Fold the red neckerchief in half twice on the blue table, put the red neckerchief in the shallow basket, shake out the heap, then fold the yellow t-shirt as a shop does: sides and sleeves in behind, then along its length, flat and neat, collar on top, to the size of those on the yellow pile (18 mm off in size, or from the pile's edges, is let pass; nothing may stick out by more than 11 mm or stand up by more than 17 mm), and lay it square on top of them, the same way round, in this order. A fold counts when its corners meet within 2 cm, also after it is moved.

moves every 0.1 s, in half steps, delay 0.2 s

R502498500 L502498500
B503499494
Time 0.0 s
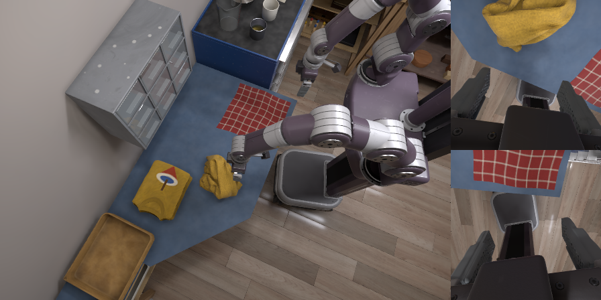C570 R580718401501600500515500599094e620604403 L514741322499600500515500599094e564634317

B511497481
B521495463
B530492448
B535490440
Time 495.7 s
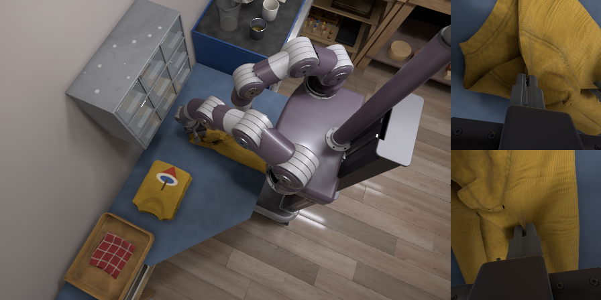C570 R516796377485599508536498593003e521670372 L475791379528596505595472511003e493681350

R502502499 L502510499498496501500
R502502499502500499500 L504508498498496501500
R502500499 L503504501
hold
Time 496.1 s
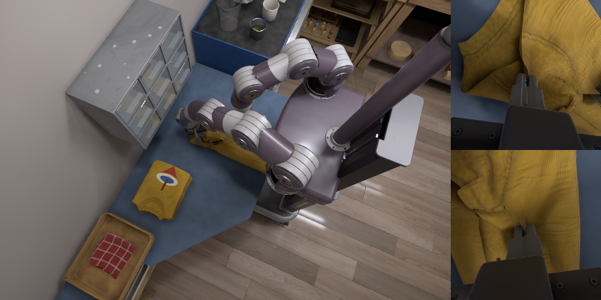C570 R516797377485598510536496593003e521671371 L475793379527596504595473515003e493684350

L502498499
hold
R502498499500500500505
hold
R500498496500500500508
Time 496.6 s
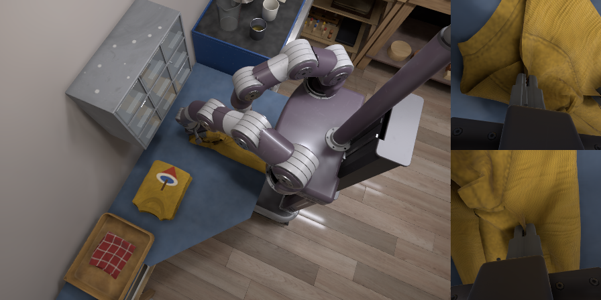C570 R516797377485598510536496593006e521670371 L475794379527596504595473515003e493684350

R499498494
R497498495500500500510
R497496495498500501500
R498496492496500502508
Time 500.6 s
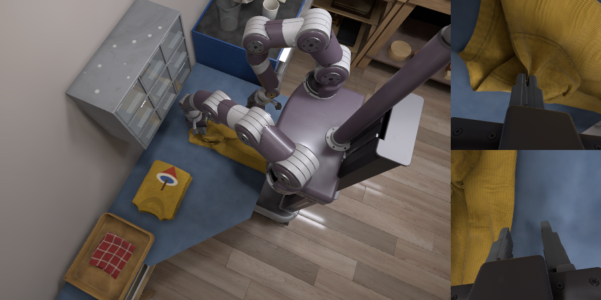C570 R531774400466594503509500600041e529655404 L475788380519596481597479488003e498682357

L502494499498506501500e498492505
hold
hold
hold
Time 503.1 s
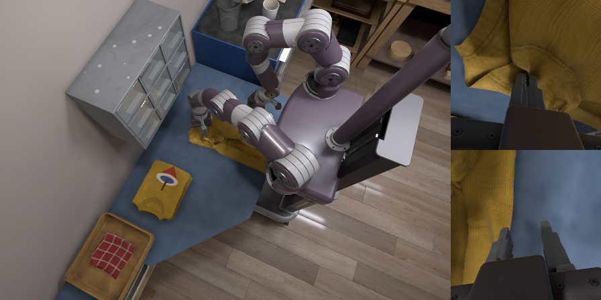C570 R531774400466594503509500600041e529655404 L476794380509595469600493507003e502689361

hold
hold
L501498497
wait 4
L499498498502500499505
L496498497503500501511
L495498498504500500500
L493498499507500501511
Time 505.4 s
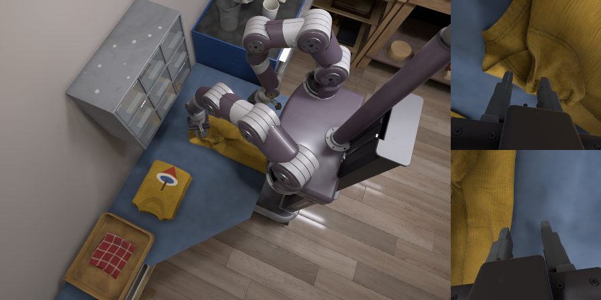C570 R531774400466594503509500600041e529654404 L472784376501600493599500516036e498667355

L490476460507484501500
L489476457505484502500
L490482459505484502500
L493486466503488501500
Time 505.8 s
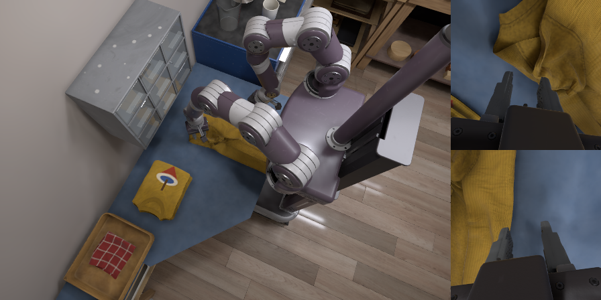C570 R531774400466594503509500600041e529655404 L470778369500600498596500528036e495659350

L495490480500494500500
L499496494500498500500
hold
hold
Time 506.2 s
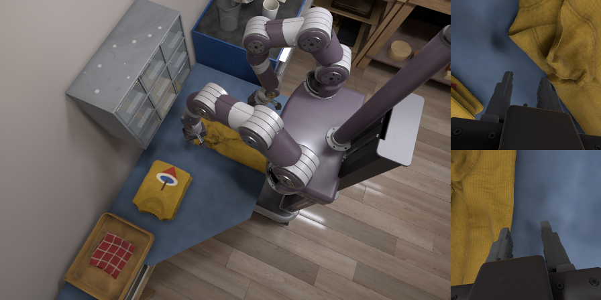C570 R531774400466594503509500600041e529655404 L469777364500600500594500534036e493657346

R489498494 L499500494503506501500
R475498489496502497497 L499502487505510502500
R464498484496504495500 L498502481508514503500
R458498482497504493500 L496502482508516503500
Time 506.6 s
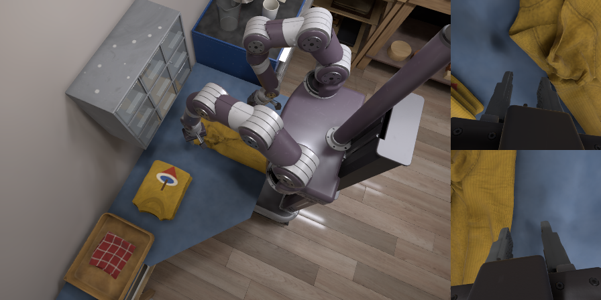C570 R529774399466594503509500600041e528653402 L468777363499600501595500531036e493657345

R456498481497506493500 L495502480510518502500
R453498480497506493500 L494504478512520501500
R451498476497508493500 L493504477512522503500
R451498476496508491500 L496504478512522503500
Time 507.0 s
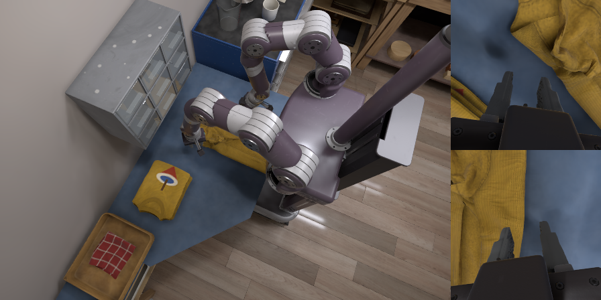C570 R519774396472596502514502599038e526650396 L467778359499600508598500519036e491657339

R451498476496508491500 L497504475513524500500
R453498475497506493500 L495504476513526500500
R453500475497506493500 L495504476513524500500
R455502475496508491500 L495504476513524500500
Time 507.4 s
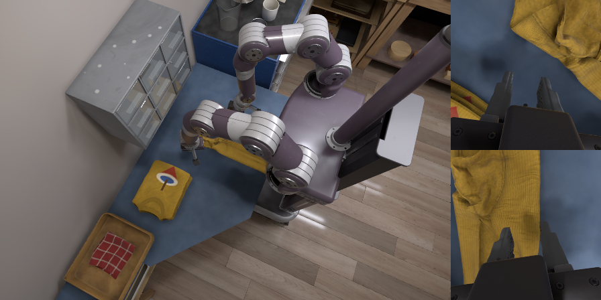C570 R508774390478598501520504598038e524649390 L466779354500598518600500502036e492660330

R452504472498508490500 L493502477513524499500
R451508470498508490500 L495504476513522499500
R449512466498510490500 L496504478511520499500
R451514466498510490500 L495502480510518498500
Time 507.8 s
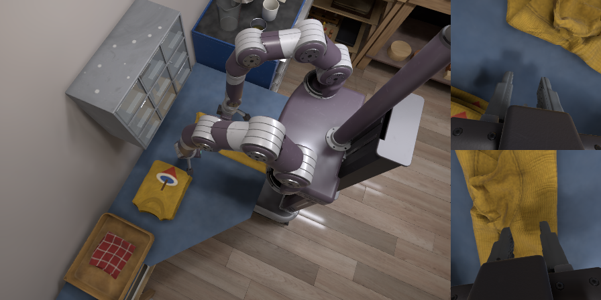C570 R498776384485599500526504597038e521651385 L464780349504596527599500484036e492664322

R453514467499510489500 L499502483508518498500
R455514470500508491500 L500502485508516498500
R461514472501508493500 L499502487505512497500
R466512474499508494500 L500502491504508498500
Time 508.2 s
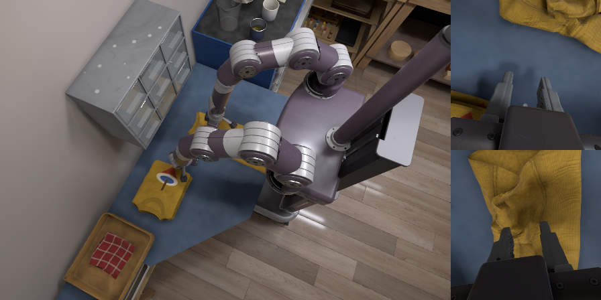C570 R486779376495600500534502594038e517658380 L463781344511594534595500469036e490667317

R472510478499506494500 L500498496
R480508485500504496500 L502498499
R490504493 L503498501500500500500
hold
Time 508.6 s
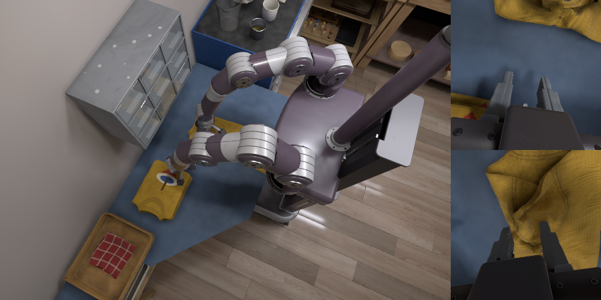C570 R479782371500600500538500592038e515665377 L462782343513593535594500466036e489668315

hold
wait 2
L504498503
R504498503
hold
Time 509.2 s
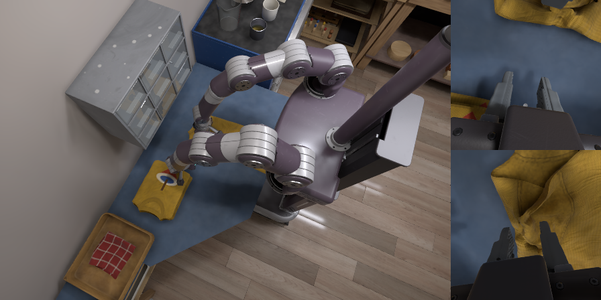C570 R479782371500600500539500592038e515666377 L462782343513593535594500466036e489668316

hold
hold
R503510501
R503520501
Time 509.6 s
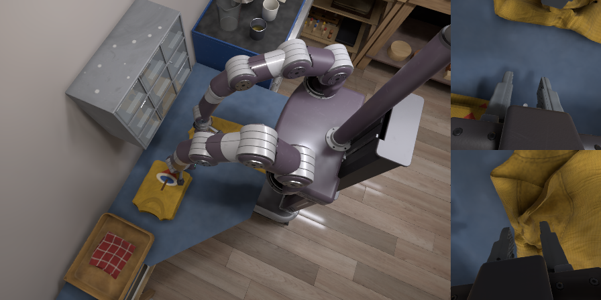C570 R479782371500600500539500592038e515666378 L462782343513593535594500466036e489668316

R502526499
R502528499
R504526498
R504522500500502500500
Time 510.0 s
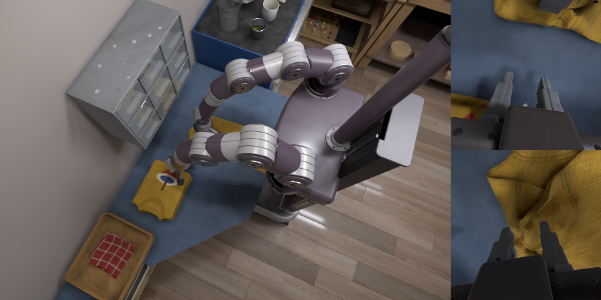C570 R479788371500600500539500592038e515671377 L462782343513593535594500466036e489668316

R503518501
R502512499
hold
hold
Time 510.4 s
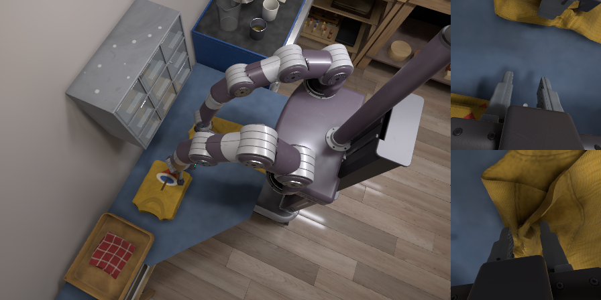C570 R479793370500600500540500592038e515676377 L462782343513593535594500466036e489668316

R503498501500500500494
hold
hold
hold
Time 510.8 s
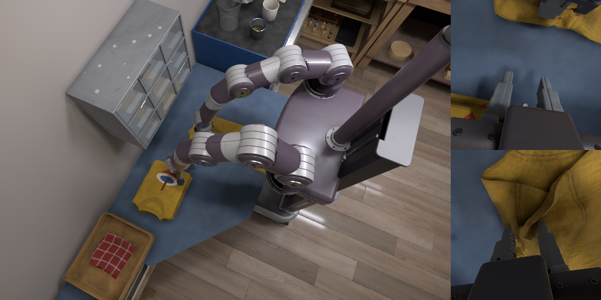C570 R479793370500600500540500592032e515676377 L462782343513593535594500466036e489668316

R503498501498500501490
hold
hold
R503498501
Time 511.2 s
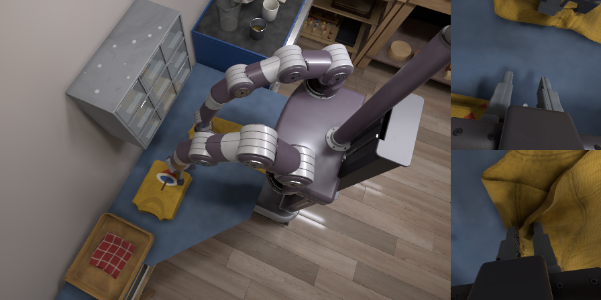C570 R479793370500600500539500592022e515676377 L462782343513593535594500466036e489668316

R503498501500500500490
hold
hold
hold
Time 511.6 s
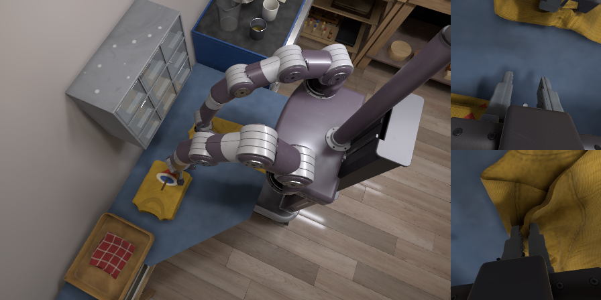C570 R479793371500600500539500592012e515676377 L462782343513593535594500466036e489668316

R503498501501500502494
hold
hold
R501498502
hold
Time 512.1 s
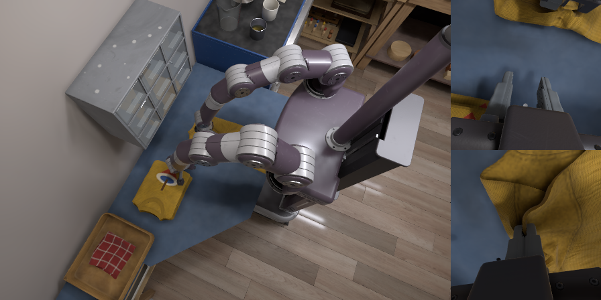C570 R479793371500600500539500592005e515676377 L462782343513593535594500466036e489668316

hold
R503498501
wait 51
R503496501
R504490503
R505486506
R506480508
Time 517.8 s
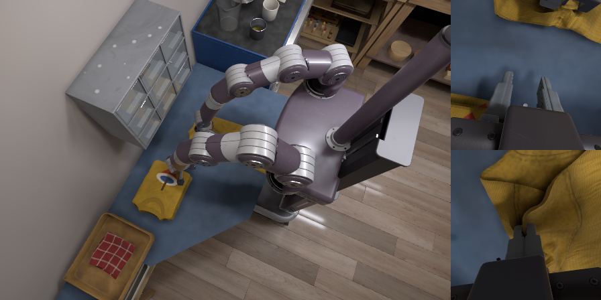C570 R479792371500600500539500592005e515675377 L462782343513593535594500466036e489668316

R506480508
R505480506
R504486505
R504492503
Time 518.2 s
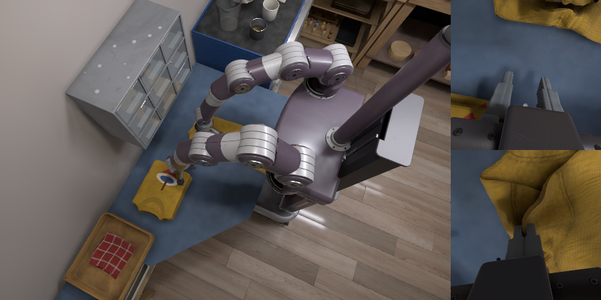C570 R480788372499600500539500592005e515670378 L462782343513593535594500466036e489668316

hold
hold
hold
R505492506496500502500 L503498505500502500500
R509486514493498503500 L503498507498502501500
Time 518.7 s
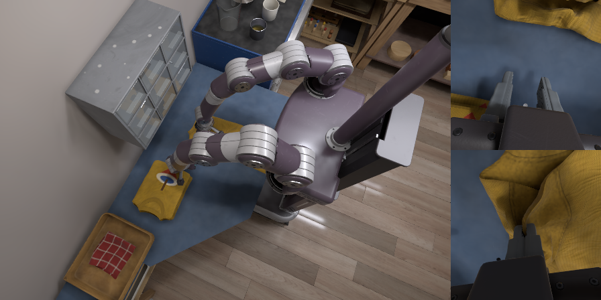C570 R480787373500600500539500592005e515670379 L462782343513593535594500466036e489668316

R507482521490498507500 L507498510498502501500
R511482524488498508500 L508498512498502501500
R513480523488498508500 L508498516496502502500
R512482525488500508500 L508498518496504502500
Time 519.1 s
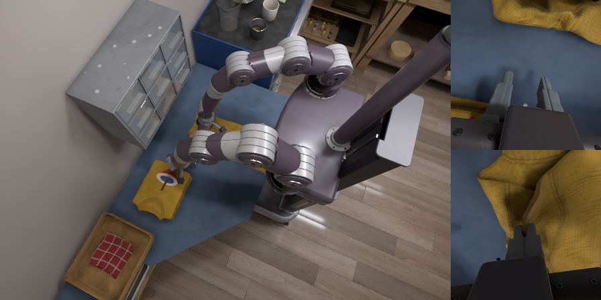C570 R482784377495600492538510592005e516665384 L463782345513593534593500464036e489668317

R513486527486498509500 L511500519
R513492527486498509500 L512500521498502501500
R514496526486498509500 L513500527
R515498528485496509500 L515502533498502501500
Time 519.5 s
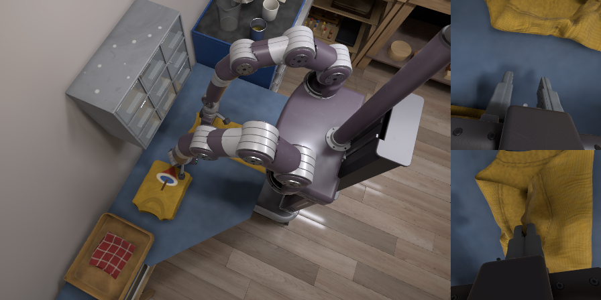C570 R483782382489598483537520591005e520662392 L465782349513594532593500462036e490668321

R516502530485496509500 L521504541
R517504532483496510500 L524504546499500503500
R514504531485494511500 L524504551497500504500
R513502527487496510500 L525504553
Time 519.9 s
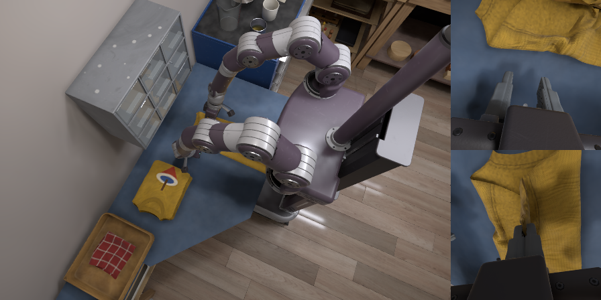C570 R487782389482594470532535588005e527665401 L469784359512595530592500462036e493668327

R512502521490498507500 L526506552498502501500
R509502514494498505500 L523506549
R505500506497498504500 L519508540
L516508530500500500500
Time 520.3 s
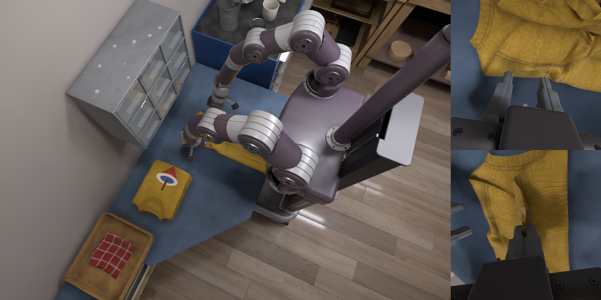C570 R488783393478591464528542586005e531668407 L473785369512595528592500461036e496670335

L512508521
L509510515
L506510513
L508512512
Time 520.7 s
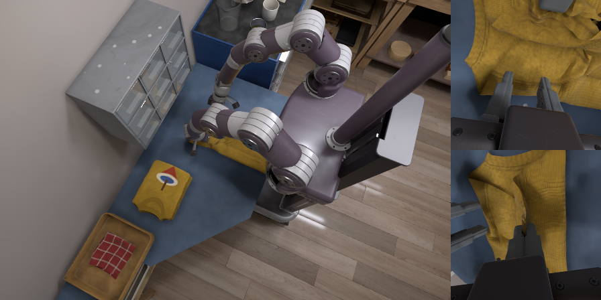C570 R488783393478590463528542586005e531669407 L476788375512595528592500461036e497672339

L507514510
L505512506
L504510505
L504506503
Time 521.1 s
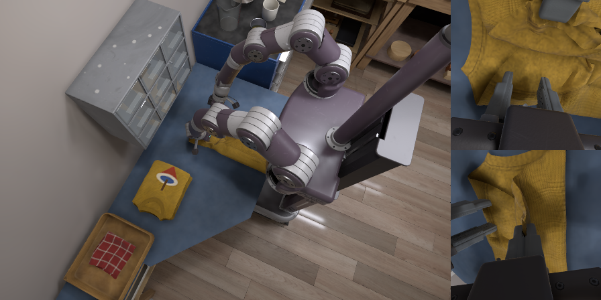C570 R488783393478590463528542586005e531668407 L477791377512595528592500461036e498675341

L503502501
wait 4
R501498497
L501498497
hold
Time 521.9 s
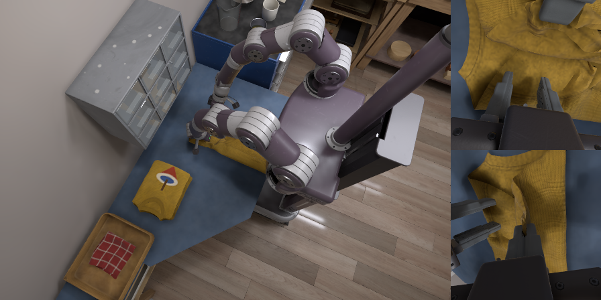C570 R488783393478590463528542586005e531668407 L477792377512595528592500461036e498676341

hold
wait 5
L503504501
L503508501498500501500
L504510500496500502500
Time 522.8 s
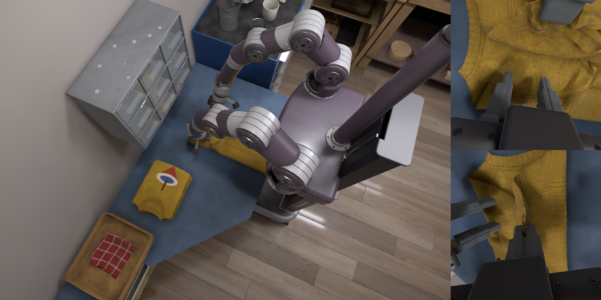C570 R488783393478590463528542586005e531668407 L477792377512595528592500461036e498677341

L506512499496500502500
L504510498496500502500
L502506499
L501502497
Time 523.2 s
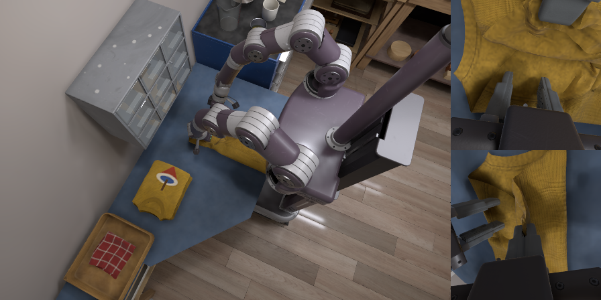C570 R488783393478590463528542586005e531668407 L478795378511596526592500461036e498679343

L500500496
L499498494
L498498492
L498498490
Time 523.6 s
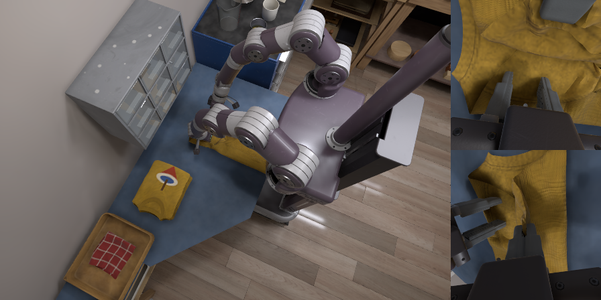C570 R488783393478590463528542586005e531668407 L478795377511596525592500461036e498679342

L497498488
L496498486
L496500486
L496500486
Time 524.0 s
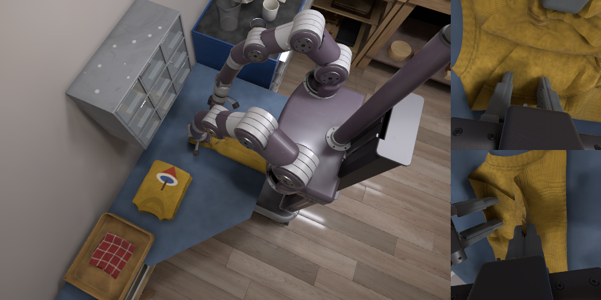C570 R488783393478590463528542586005e531668407 L477795375511596525592500461036e497679341

L496498486
L496498486
L497498488
L498498490
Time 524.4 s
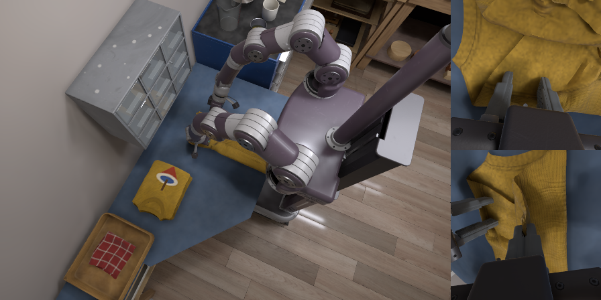C570 R488783393478590463528542586005e531668407 L475796372511596525592500460036e497679339

L498498492
hold
L501498497
hold
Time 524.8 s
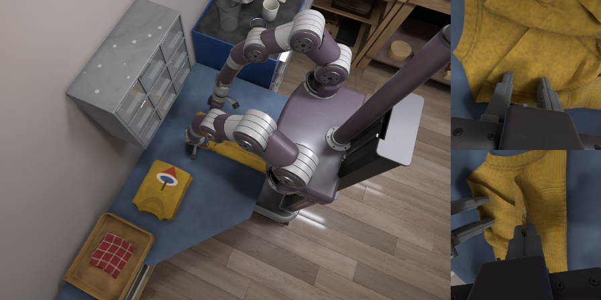C570 R488783393478590463528542586005e531668407 L474795370511596525592500461036e496679338

hold
hold
L503490501498500501500
L501480502496500502500
L499478503496500502500
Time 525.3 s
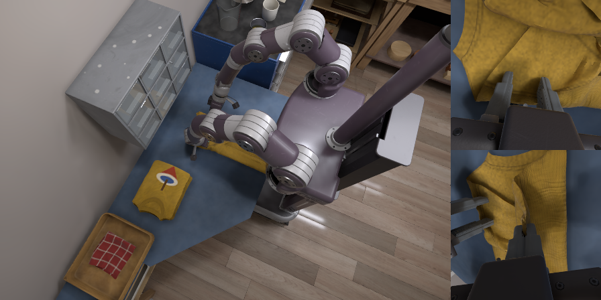C570 R488783393478590463528542586005e531668407 L475795370511596525592500461036e496678338

L499482503495500503500
L493488503493500503500
L486496504491500504500
L482500504491500504500
